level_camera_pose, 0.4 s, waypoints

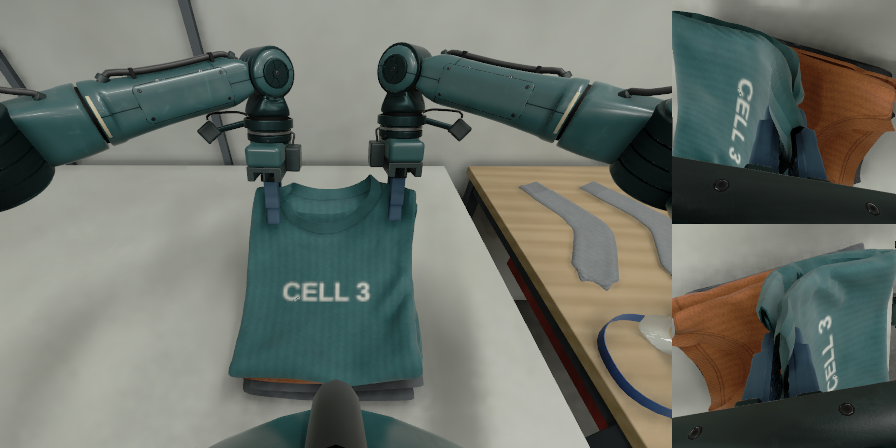R 96 311 379, 0 95 -30, 0 -30 -95, 8. L -101 313 374, -3 96 -27, 0 27 96, 8. Base. Head 0 42. Camera 1335, 0 67 74, 100 0 0
R524578345500595470500470405008 L475578343497596473500527596008 B500500500 E500500

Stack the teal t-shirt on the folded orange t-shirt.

R524591354500594465500465406008 L475591352497594467501533594008 E500499
